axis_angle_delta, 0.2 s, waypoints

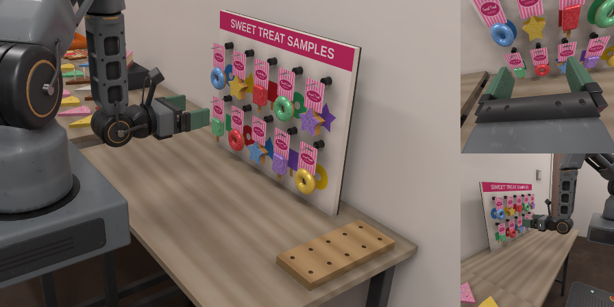R 470 203 175, 100 -1 0, -1 -100 0, 94. Camera -63 -700 571, 52 73 -43, 82 -57 3

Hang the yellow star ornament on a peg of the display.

done
